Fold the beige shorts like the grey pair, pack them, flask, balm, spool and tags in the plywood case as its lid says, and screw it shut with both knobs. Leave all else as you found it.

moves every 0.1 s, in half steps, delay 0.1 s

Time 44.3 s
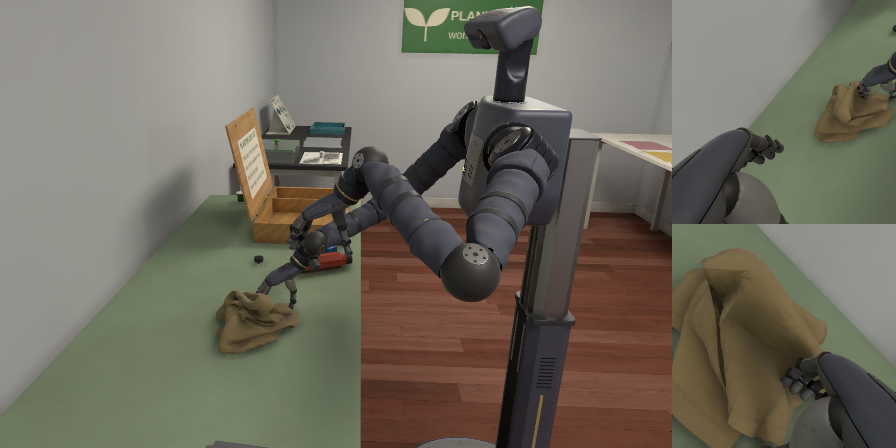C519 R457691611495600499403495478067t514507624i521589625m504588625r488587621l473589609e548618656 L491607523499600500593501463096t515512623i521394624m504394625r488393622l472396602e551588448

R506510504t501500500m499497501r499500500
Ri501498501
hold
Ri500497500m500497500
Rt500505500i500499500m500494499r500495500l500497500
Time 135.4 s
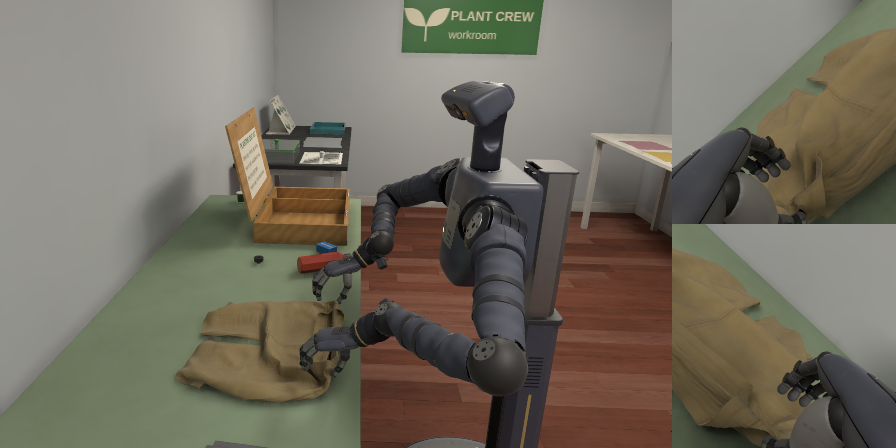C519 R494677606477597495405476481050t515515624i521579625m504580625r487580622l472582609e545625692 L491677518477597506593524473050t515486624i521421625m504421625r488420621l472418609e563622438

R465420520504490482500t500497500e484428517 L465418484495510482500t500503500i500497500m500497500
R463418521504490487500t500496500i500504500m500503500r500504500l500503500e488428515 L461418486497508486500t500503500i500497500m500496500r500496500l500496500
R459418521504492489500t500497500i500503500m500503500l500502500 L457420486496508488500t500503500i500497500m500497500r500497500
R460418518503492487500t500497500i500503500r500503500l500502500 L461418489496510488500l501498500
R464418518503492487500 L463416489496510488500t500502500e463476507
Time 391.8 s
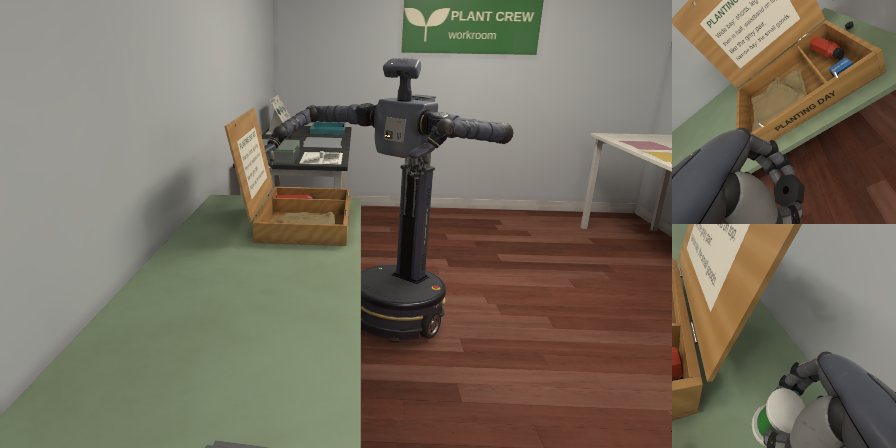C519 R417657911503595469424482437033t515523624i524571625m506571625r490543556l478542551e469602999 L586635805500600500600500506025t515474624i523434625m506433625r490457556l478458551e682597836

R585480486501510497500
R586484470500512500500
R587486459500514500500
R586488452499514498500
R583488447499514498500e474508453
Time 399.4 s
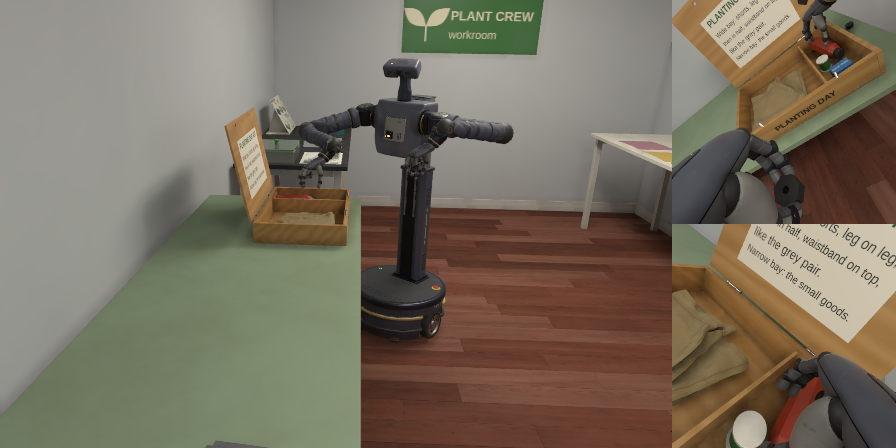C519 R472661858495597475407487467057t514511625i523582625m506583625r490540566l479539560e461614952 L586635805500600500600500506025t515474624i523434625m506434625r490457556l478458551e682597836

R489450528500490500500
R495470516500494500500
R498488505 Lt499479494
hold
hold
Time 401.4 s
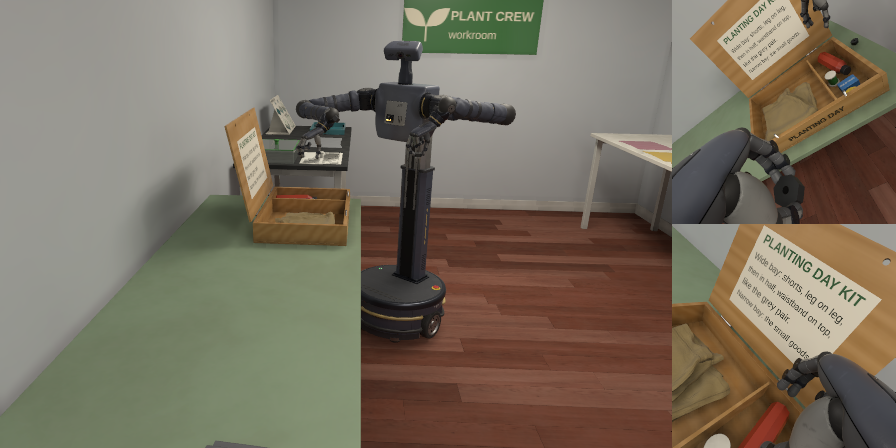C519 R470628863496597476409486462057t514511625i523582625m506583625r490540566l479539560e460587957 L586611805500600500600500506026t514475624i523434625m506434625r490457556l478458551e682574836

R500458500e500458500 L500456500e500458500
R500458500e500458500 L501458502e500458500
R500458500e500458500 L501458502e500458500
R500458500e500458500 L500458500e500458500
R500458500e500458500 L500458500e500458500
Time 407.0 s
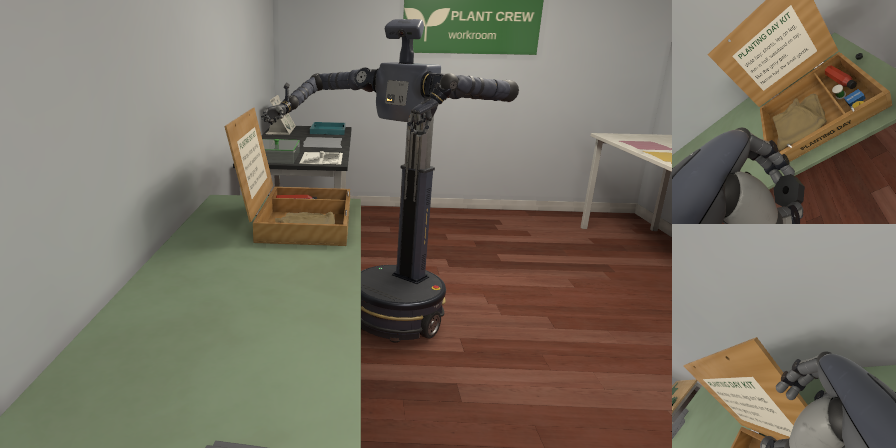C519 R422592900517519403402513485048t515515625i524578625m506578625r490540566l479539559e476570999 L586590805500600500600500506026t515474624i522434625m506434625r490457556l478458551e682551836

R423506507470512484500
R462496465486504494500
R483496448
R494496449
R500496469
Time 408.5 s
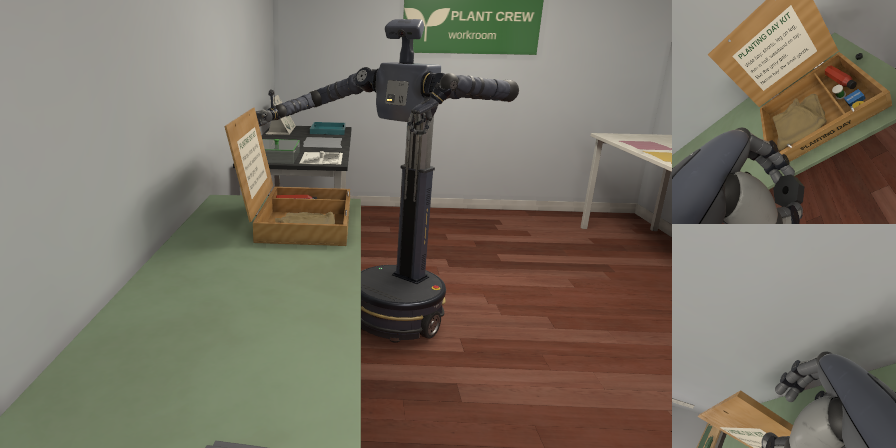C519 R406591890509497400403521490039t515521624i524575625m506575625r490540566l479539559e471582999 L586590805500600500600500506026t514474624i522434625m506434625r490457556l478458551e682551836

R500500460t500509498i499495499m500495499r500500497l500500498
R501500466t500501500i500499500m500499500r501500500l500500501
R502500477t500498500i500499500m500499500r500500501l500500501
R499498489m500501501r500500502
hold
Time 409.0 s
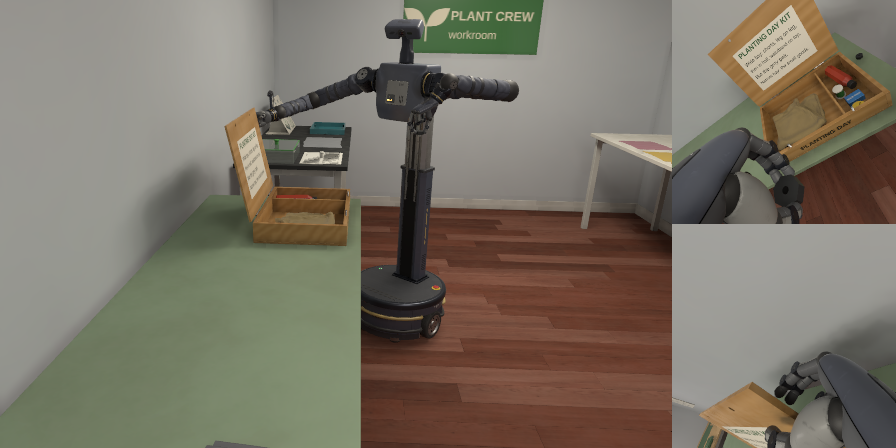C519 R406592881510497400403521490034t515523624i523572625m506572625r490540566l479539560e469583998 L586590805500600500600500506026t514474624i522434625m506434625r490457556l478458551e682551836

hold
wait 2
Rt500504500i500496500m500496500
Rt500510500i500490500m500495500
Rt500504500i500496500m500495500
Rt500504500i500495500m500495500
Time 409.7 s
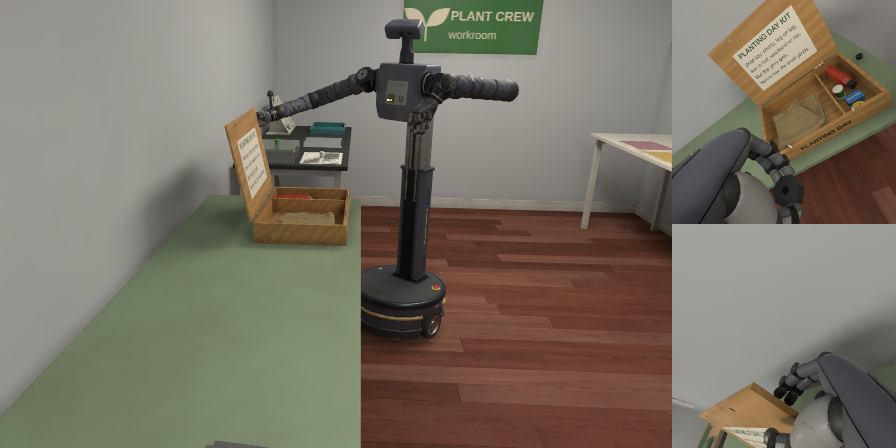C519 R406591881509497400403521490025t515527624i524566625m506568625r490540566l479539560e469583998 L586590805500600500600500506026t514474624i522434625m506434625r490457556l478458551e682551836

Rt500503500i500497500m500495500
Rt500503499i500497499m500498499l500500499
Rt501514496i499493498m500494497r500500498l500500498
Rt500501500i500499500m500498500r500500499l501500500
Rt501509498i499496499m500495499r500500498l501500499
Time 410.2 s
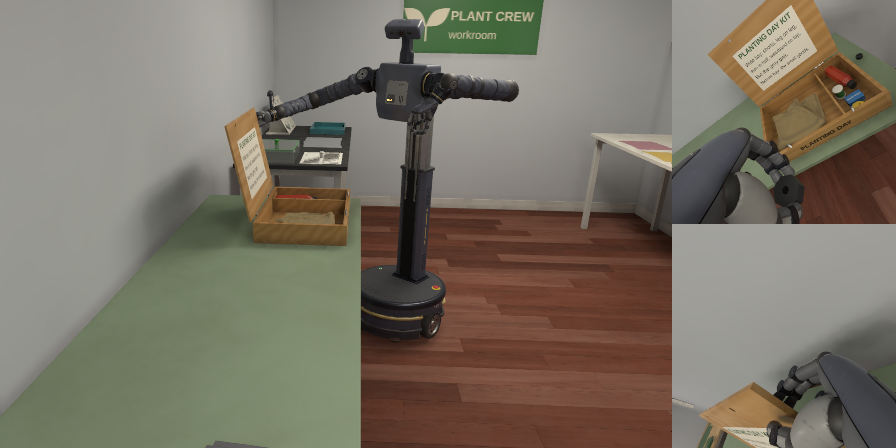C519 R406591881509497400403521490010t516536622i523560624m506562624r490540565l478539559e469583998 L586590805500600500600500506026t514474624i522434625m506434625r490457556l478458551e682551836

Rt501511496i499494498m499494498r500500497l501500497
Rt501511496i499494498l501500497
Rt499493503i501504502m500504502r500500502l500500502
Rt499490503i501505502r500500502l500500502
Rt499490503i501505502m501505503r500500502
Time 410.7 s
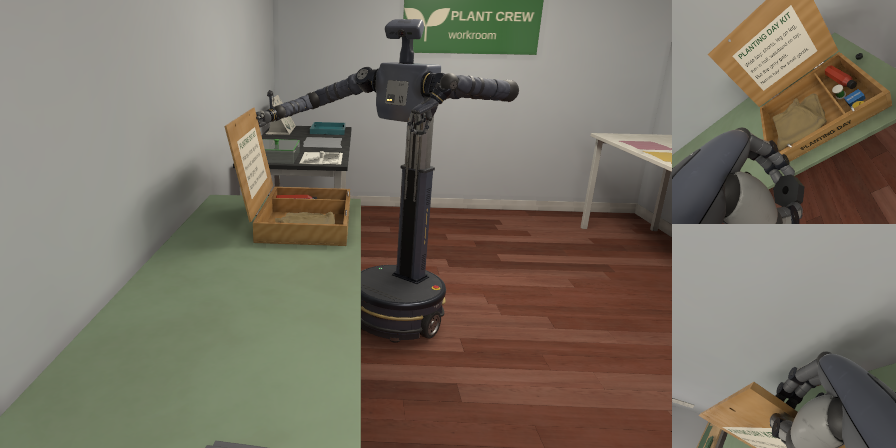C519 R406591881509497400403521490009t516536623i523560625m506560624r490540564l479539558e469583998 L586590805500600500600500506026t514474624i522434625m506434625r490457556l478458551e682551836

Rt499496501i501502500m500502501r500500501l500500501
Rt500501500i500499500m500500499
Rm500499499
R503500501
R512498501499500503500
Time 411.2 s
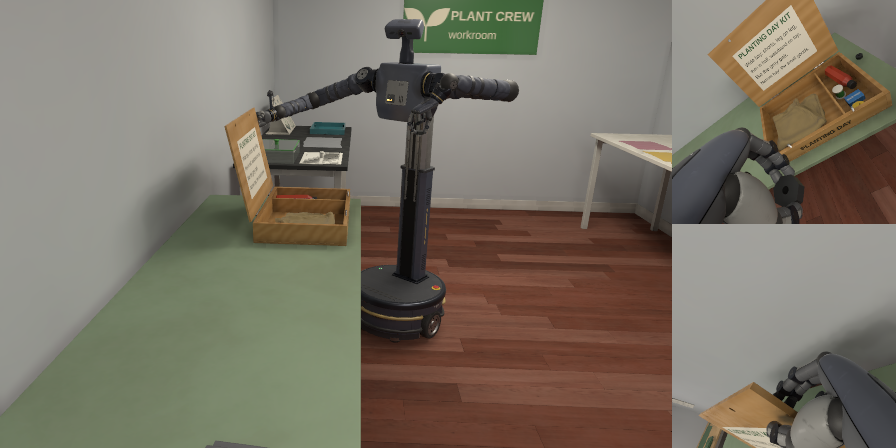C519 R406591881509497400403521490016t515531625i524562626m506562625r490540566l479539559e469583998 L586590805500600500600500506026t514474624i522434625m506434625r490457556l478458551e682551836

R522496500499500507500
R539494498500500513500
R550490497500498518500i500499499
R555492499501498520500e530548512
R555494499501500520500
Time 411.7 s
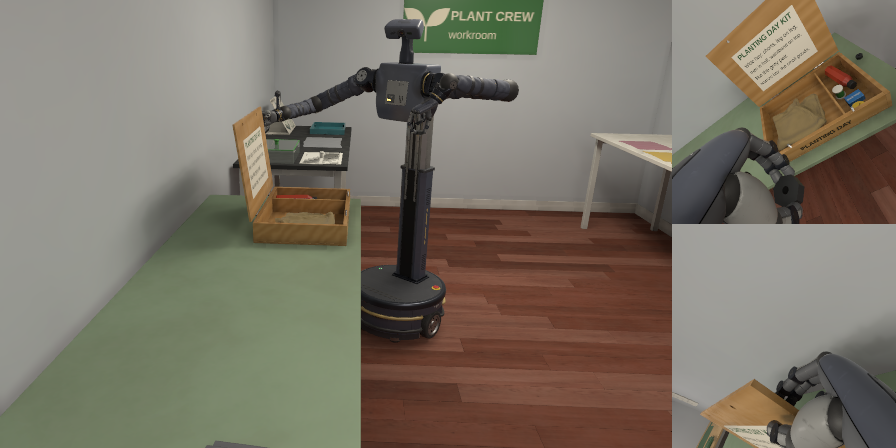C519 R417590881510499401401508490016t515531625i524562625m506563625r490540566l479539559e474591999 L586590805500600500600500506026t514474624i522434625m506434625r490457556l478458551e682551836

R555496499500500518500
R555496497500500518500
R555500497500498518500
R555502497498498519500
R555504497499498521500
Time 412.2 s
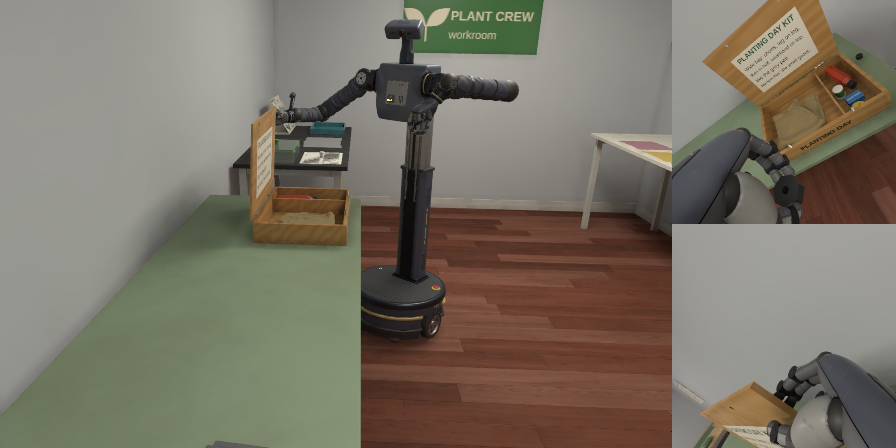C519 R431590880511501401401491489016t515531625i524562625m506562625r490540566l479539559e483603999 L586590805500600500600500506026t514474624i522434625m506434625r490457556l478458551e682552836

R555506497501500520500
R553508498500500518500
R552510496500498518500
R550510497500498518500
R551512499500500518500
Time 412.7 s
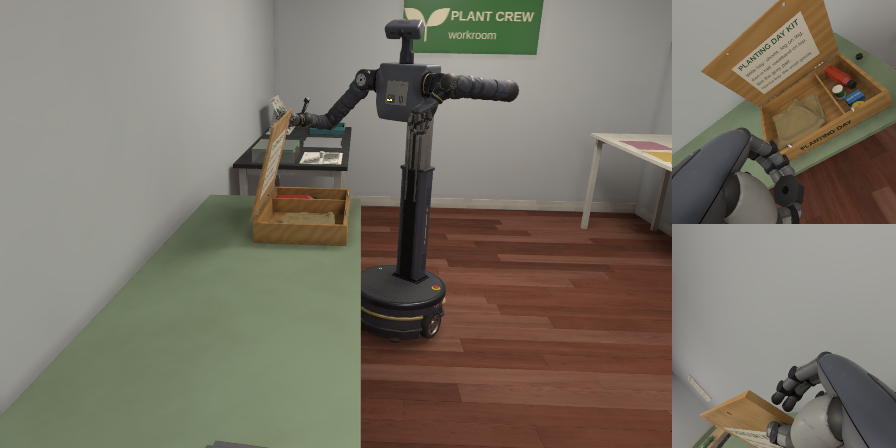C519 R446592879511504401404474488017t515530625i524562625m506562625r490540566l479539559e494613999 L586590805500600500600500506026t514474624i522434625m506434625r490457556l478458551e682552836

R553514498500500518500t500502499
R550516497501498520500
R550518497501498520500
R548520498500498518500t501503499
R539516498500500513500t501504499
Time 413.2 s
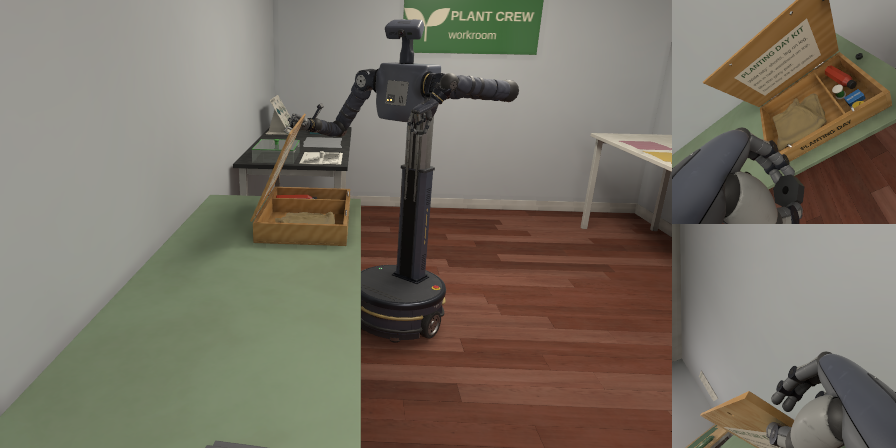C519 R460597879511507401410458487018t515529625i524562625m506562625r490540566l479539559e508623999 L586590805500600500600500506026t514474624i522434625m506434625r490457556l478458551e682552836

R527512500501500511500
R513506500
R503502501t501505499
hold
Rt501505499
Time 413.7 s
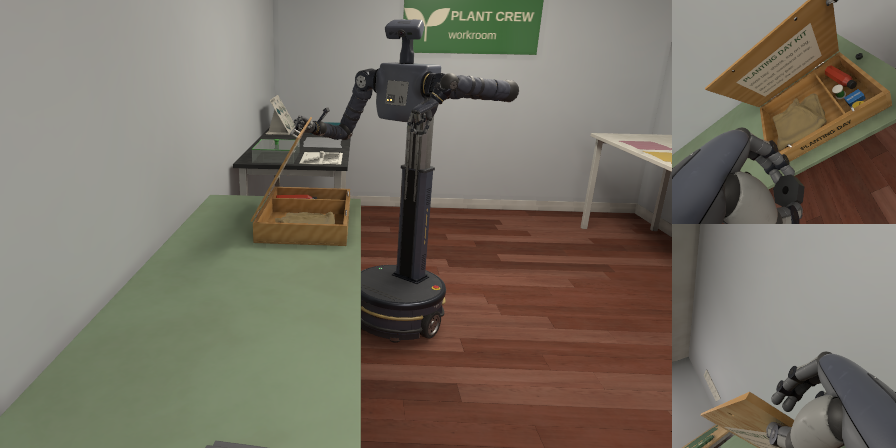C519 R464598878510508401412454487017t515530624i524562625m506562625r490540566l479539559e512625999 L586590805500600500600500506026t514474624i522434625m506434625r490457556l478458551e682552836

R500500500498500501500t501505499
R511506499500500504500
R522514500500500509500t501505499
R538522499501498515500
R548528498501498520500
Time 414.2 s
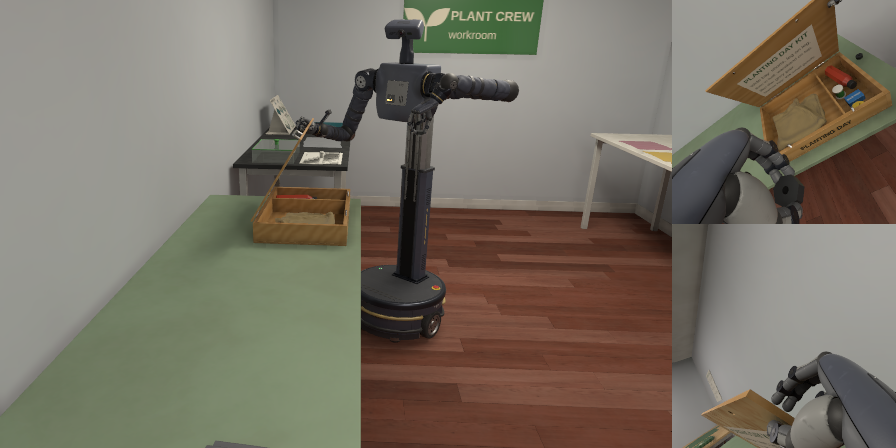C519 R468601878510509401416448487015t515532624i524562625m506562625r490540566l479539559e519628997 L586590805500600500600500506026t514474624i522434625m506434625r490457556l478458551e682552836

R550532497501500520500
R548536498501500520500
R548538498502500521500
R547540499500500522500
R544540498500498522500
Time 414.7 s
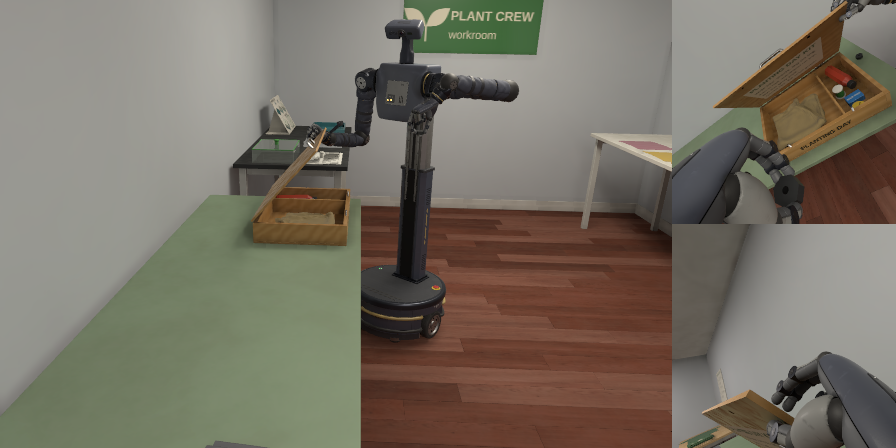C519 R481611877508512401427433486015t515532624i524562625m506562625r490540566l479539559e540632991 L586590805500600500600500506026t514474624i522434625m506434625r490457556l478458551e682552836

R544542498502498521500
R542544499502498521500t500504499
R539546498502498521500e536496491
R538546499500500522500e516496501
R536548500500500522500e505498506
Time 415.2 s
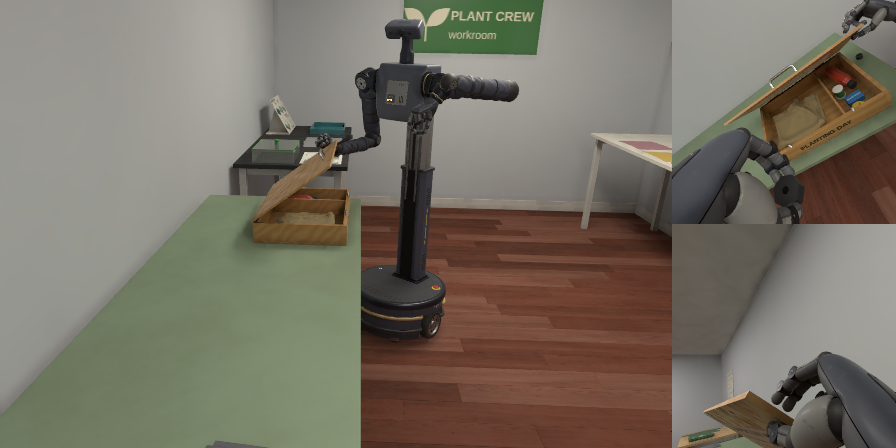C519 R493623877506515401443420484016t515531624i524562625m506562625r490540566l479539559e552632988 L586590805500600500600500506026t514474624i522434625m506434625r490457556l478458551e682551836

R535550498501498520500t500505499e498500505
R530550498501498520500e490500507
R529552499502498521500e483500506
R526554498500500522500t500506499e479500506
R526554498500500522500e473502505
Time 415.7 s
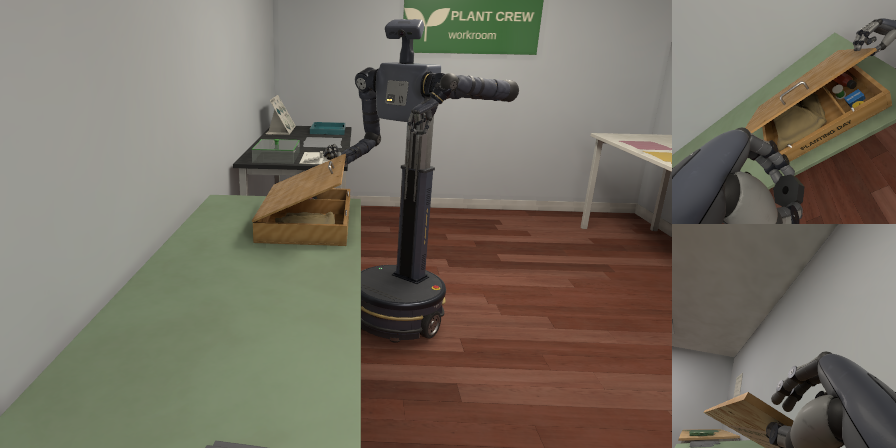C519 R501638876503517402459410483017t515530625i524562625m506562625r490540566l479539559e550632989 L586590805500600500600500506026t514474624i522434625m506434625r490457556l478458551e682551836

R521554498502498521500t500507499e470502502
R519556497502498521500e466504499
R517556498500500522500t500508498e462504495
R515558499500500522500t500508498e460504491
R513556498502500521500e468502485
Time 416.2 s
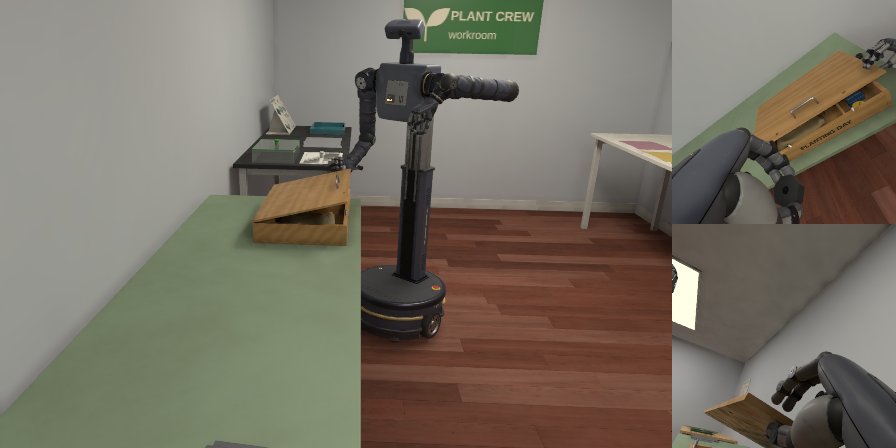C519 R507654876500519402478404482017t515530625i524562625m506562625r490540566l479539559e542633988 L586590805500600500600500506026t514474624i522434625m506434625r490457556l478458551e682551836

R508546498502500517500t501508498
R504530500502498513500
R502514499
R500504500
Rt500508497
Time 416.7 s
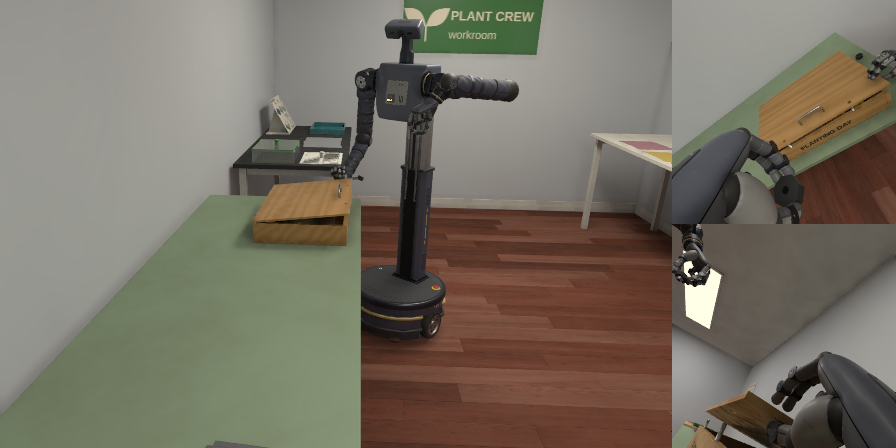C519 R508662876499520402487403480016t515531625i524562625m506562625r490540566l479539559e539633985 L586590805500600500600500506026t514474624i522434625m506434625r490457556l478458551e682551836

hold
hold
R499504503499500503500
R499510507498500505500
R501514511501500506500
R499514512501500506500
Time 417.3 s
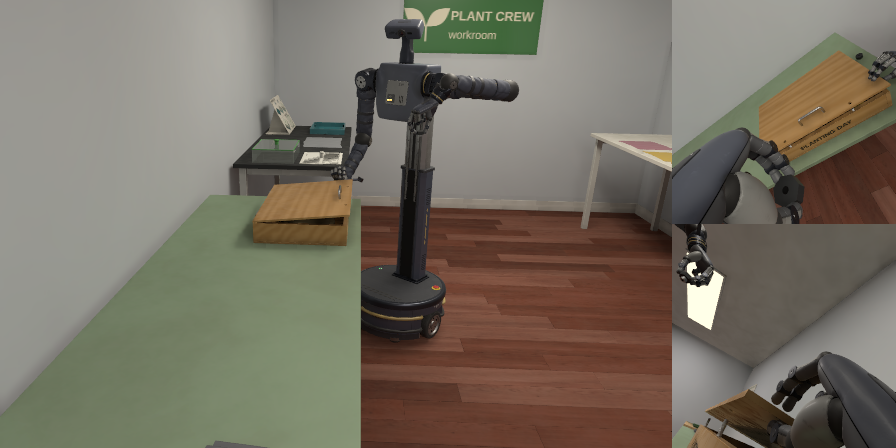C519 R508664876498520402490402480015t515532624i524562625m506562625r490540566l479539559e539634984 L586590805500600500600500506026t514474624i522434625m506434625r490457556l478458551e682551836

R500514513501500506500t500507499
R501510515501500506500
R501508515
R500504513
R500502513
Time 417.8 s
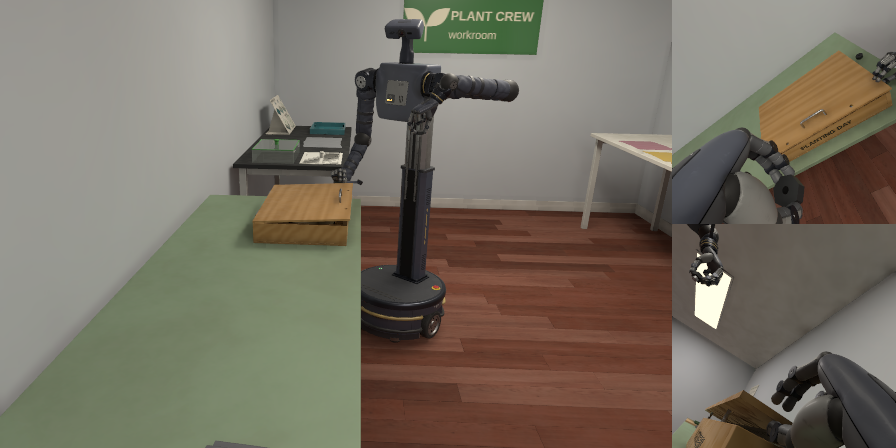C519 R508667880497521402494402479016t515531625i524562625m506562625r490540566l479539559e538633985 L586590805500600500600500506026t514474624i522434625m506434625r490457556l478458551e682551836

R500502513
R501502511
R500504509
R500504509
R501506506
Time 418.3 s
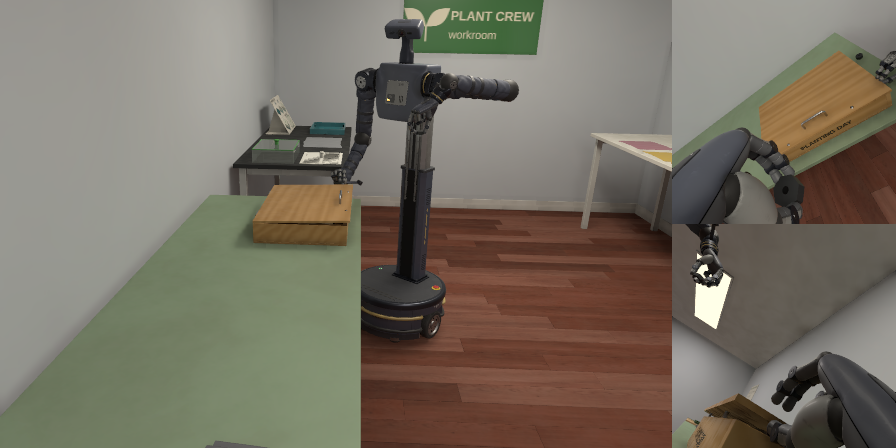C519 R508668883497521402494402479017t515531625i524562625m506562625r490540566l479539559e538633987 L586590805500600500600500506026t514474624i522434625m506434625r490457556l478458551e682551836

R502506504498500501500
R502508504t500506498
R501508506t500498500
R499506512t500494501
R500504518
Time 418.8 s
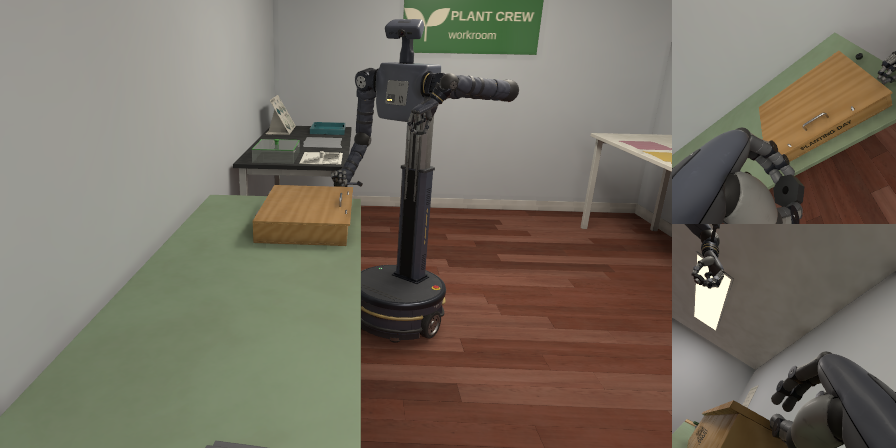C519 R509670884497520402494402480011t515536623i524562625m506562625r490540566l479539559e538633986 L586590805500600500600500506026t514474624i522434625m506434625r490457556l478458551e682551836

R501502524t500496501
R501498533t500498501
R500494536
R501496524
hold
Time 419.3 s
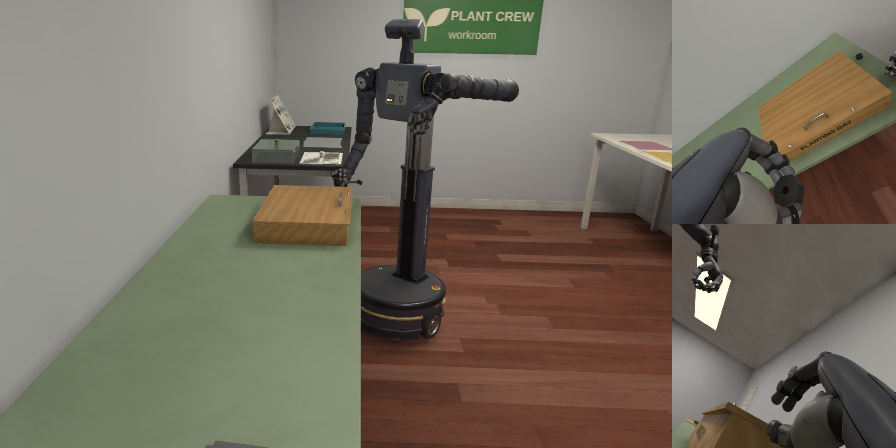C519 R509669891497521402494402480015t515532625i524562625m506562625r490540566l479539559e539632992 L586590805500600500600500506026t514474624i522434625m506434625r490457556l478458551e682551836

hold
hold
hold
R493492508504504496500t500499500i500501500
R484484517509510491500t500498500i500502500m500501500
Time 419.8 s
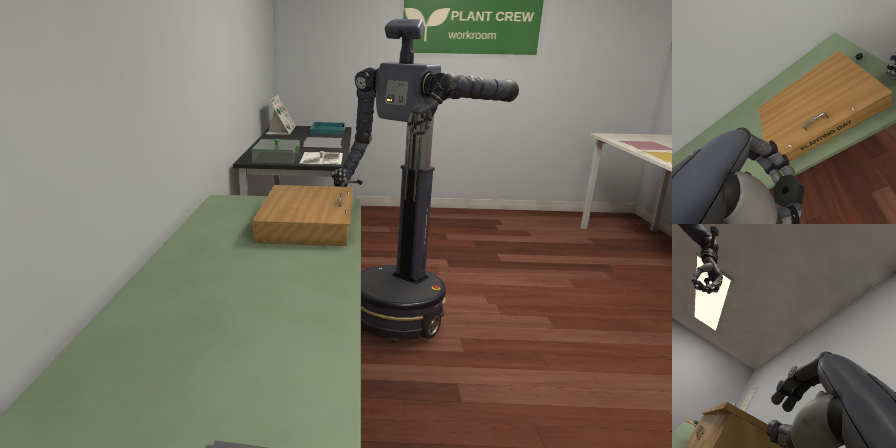C519 R508669892496522402493403479015t515532625i524562625m506562625r490540566l479539559e539631993 L586590805500600500600500506026t514474624i522434625m506434625r490457556l478458551e682551836

R478478522516516487500
R477474525519520484500t500498500i500502500m500502500
R473472527521522483500
R470474524522524482500t500498500i500502500m500502500
R465478520522524482500
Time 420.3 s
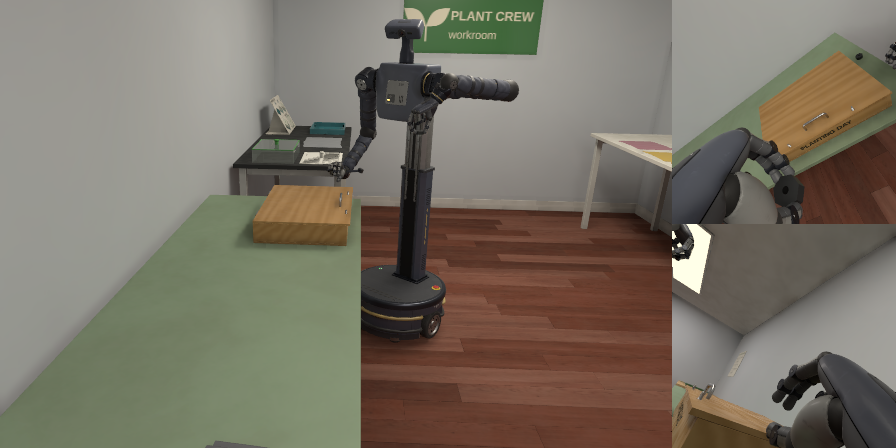C519 R501663899484540410474410465021t515529625i524565625m506565625r490540566l479539559e548626999 L586590805500600500600500506026t514474624i522434625m506434625r490457556l478458551e682551836

R463482516520524481500t500498500i500502500m500502500
R462486513520522481500
R460488509522522482500t500498500i500502500m500502500
R458490506522522482500m500502500
R458492506521524483500t500498500i500502500m500502500
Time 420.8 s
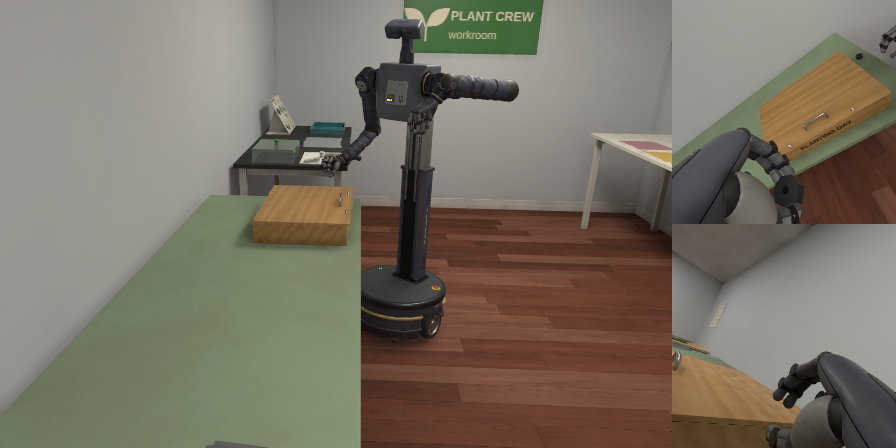C519 R490660902475560424451425456026t514527625i524567625m506567625r490540566l479539559e554623999 L586590805500600500600500506026t514474624i522434625m506434625r490457556l478458551e682551836

R456492506521524483500m500502500
R455492505522522482500t501497500i500502500m500502500
R457492504521522480500
R455492505521524480500t500497500i500503500m500502500
R455492505522522482500
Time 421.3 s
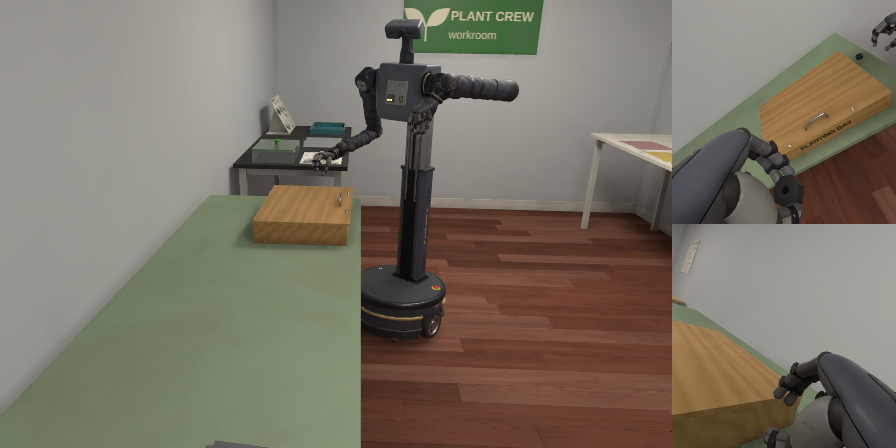C519 R478658904474578443430444456032t515523625i524570625m506570625r490540566l479539559e555625999 L586590805500600500600500506026t514474624i522434625m506434625r490457556l478458551e682551836

R457492504522522482500t500498500i500502500m500502500e481520467
R455494505522522482500m500502500e469520466
R452498502522522482500t500498500i500502500m500503500e452520466
R447504498522522482500m500502500e431518465
R442510496522524482500t500497500i500503500m500502500e427518456
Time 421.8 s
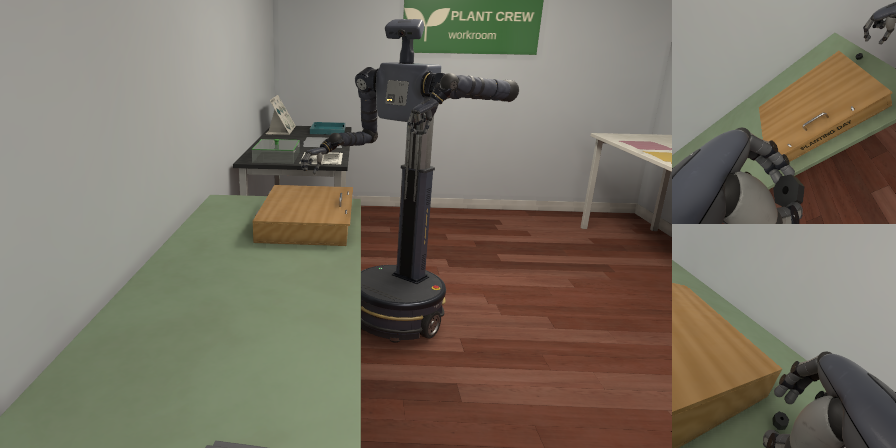C519 R466658906479591465414466463037t515521625i524573625m507573625r490540566l479539559e544630998 L586590805500600500600500506026t514474624i522434625m506434625r490457556l478458551e682551836

R436514492522524482500 Lt501480495i500508498m500513495
R434520489522522482500t500497500i500503500m500502500e430514432
R435520486522522482500m500502500e429506430
R436522488522522482500t500497500i500502500m500503500
R437526487522522482500
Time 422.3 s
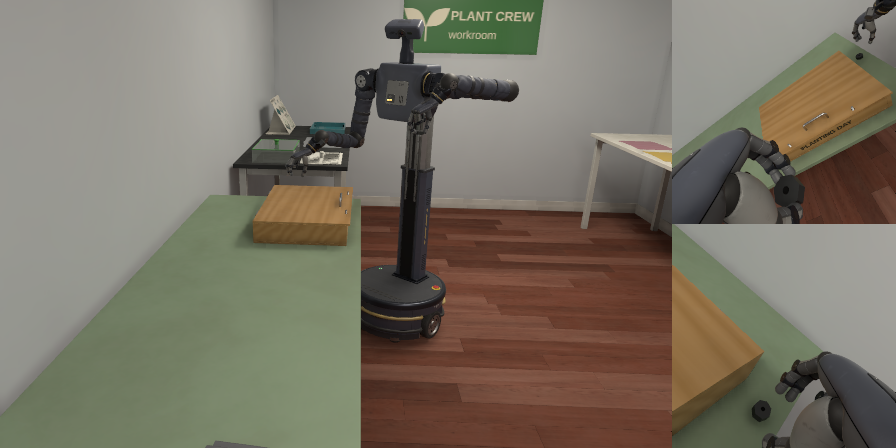C519 R449663904490599487403487478044t515518625i524576625m507576625r490540566l479539559e525633980 L586590805500600500600500506026t514475624i524435625m506434625r490457556l478458551e682551836

R442532487521520483500t500497500i500503500m500503500e438492430
R452538489515516486500e446488451
R464544491510510493500t500497500i500503500m500503500
R478548491
R487546493500500500500
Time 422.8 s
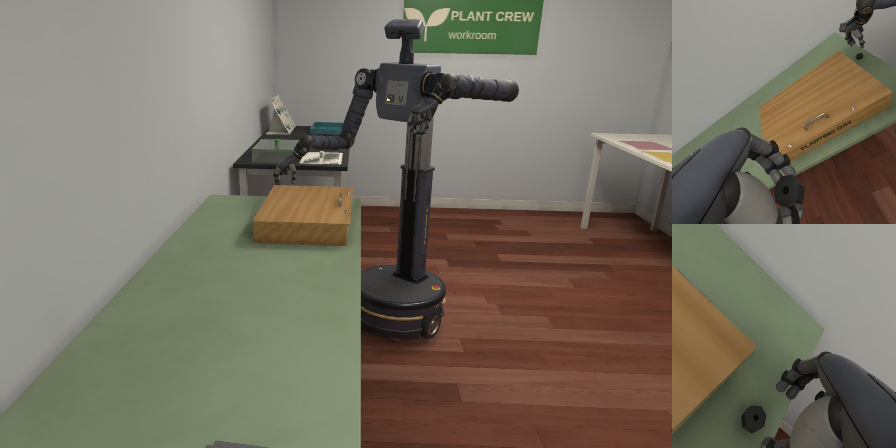C519 R438675901500600500401500489051t514514625i524580625m507580625r490540566l479539560e514631967 L586590805500600500600500506026t514475624i524435625m506434625r490457556l478458551e682551836

R494528496500500500500
hold
hold
hold
R500514500t501500500m500499500
R500528500t501502500
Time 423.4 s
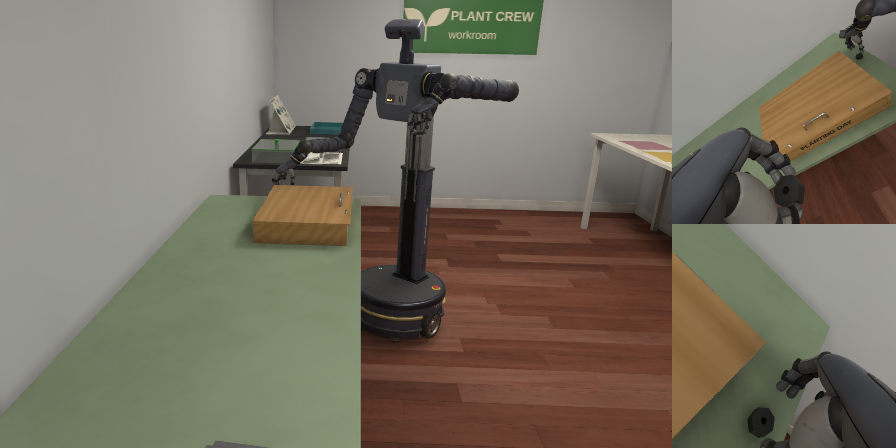C519 R437678901500600500401500489052t514513625i524580625m507581625r490540566l479539560e514630966 L586590805500600500600500506026t514475624i524435625m506434625r490457556l478458551e682551836

R500534500t500501500i500499500
R500534500t500501500
R500534500m500499500e493498504
R500532500e489496505
R500520500
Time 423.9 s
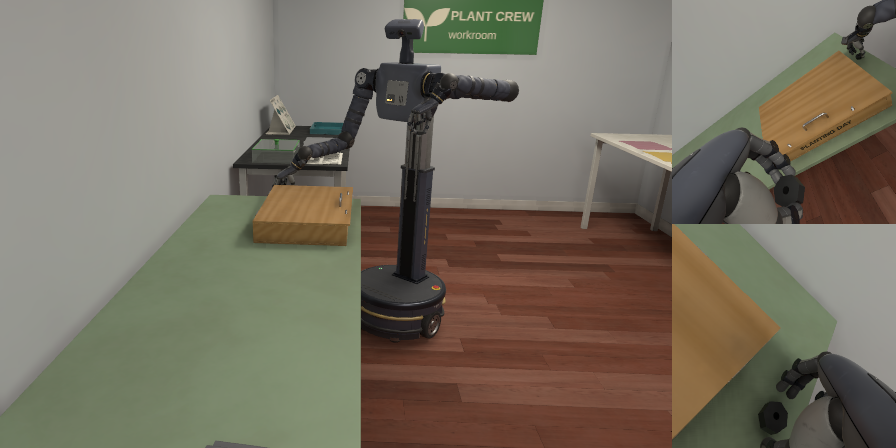C519 R437688901500600500401500489050t515514625i524579625m507579625r490540566l479539560e513630966 L586590805500600500600500506026t514475624i524435625m506434625r490457556l478458551e682551836

hold
hold
hold
Rt500505500i500495500m500495500 Lt502479494m500512495
hold
Ri500495500m500495500
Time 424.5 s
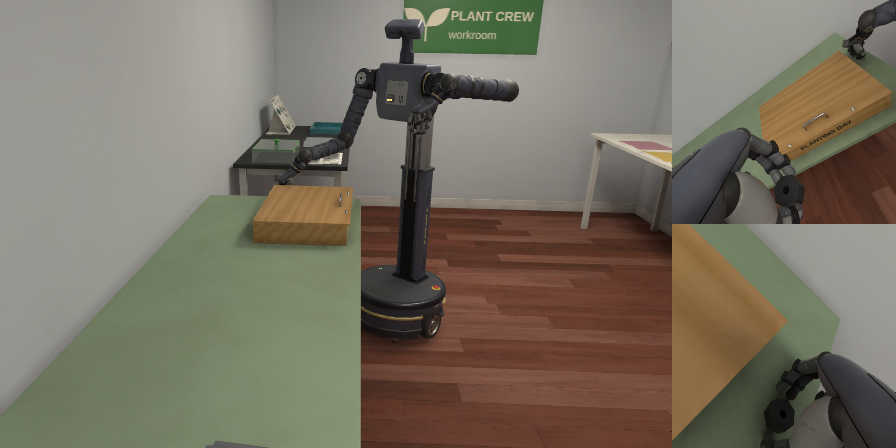C519 R437689901500600500401500489043t515518625i524576625m507575625r490540566l479539560e513630966 L586590805500600500600500506026t515475624i524435625m506434625r490457556l478458551e682551836

Rt500504500i500495500m500495500
Rt500504500i500496500
Ri500499500m500498499
Rt500510498i499496499m500495498r500501498l500500498
Rt500503499i500499500m500498500r500501500l501500500
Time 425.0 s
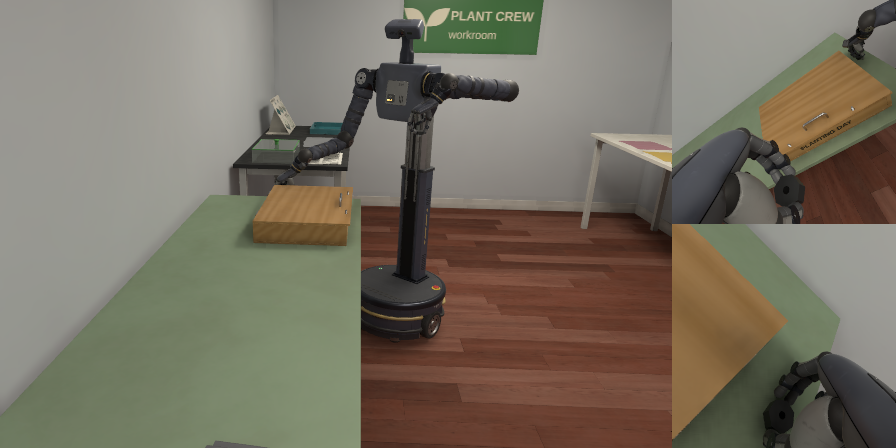C519 R437689901500600500401500489032t515523624i524571625m507570625r490540565l479539559e513630966 L586590805500600500600500506026t515475624i524435625m506434625r490457556l478458551e682551836

Rt500508498i499496499m500496499r500500499l500500499
Rt501513497i499494499m499491498r500500497l500501498
Rt501519495i499491498m499489496l501500497
Rl501501497
Rt501518495i500492498m500488496r500500497l501501498
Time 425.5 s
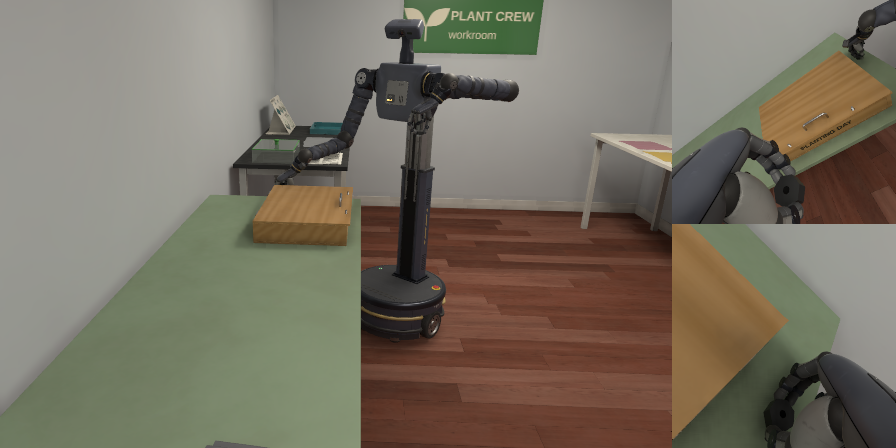C519 R437689901500600500401500489027t515526624i523567624m506569625r490540562l479540556e513630966 L586590805500600500600500506026t515475624i524435625m506434625r490457556l478458551e682551836

Rt501518495l500500498
Rr500500497l500500498
Rt501519495r500501497l500500498
hold
Rl500501498
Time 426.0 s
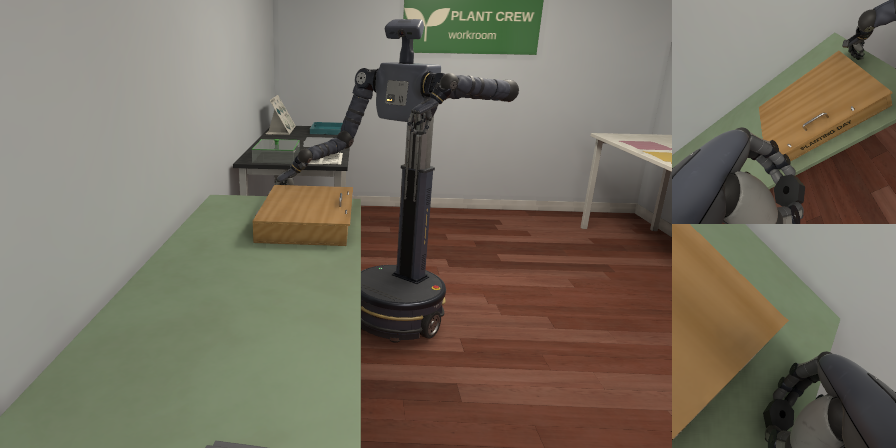C519 R437689901500600500401500489026t515526624i524566624m506569625r490541558l479540553e513630966 L586590805500600500600500506026t515475624i524435625m506434625r490457556l478458551e682551836

Rr499501498
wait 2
R501476502
R501452502
R498440501
R498446501
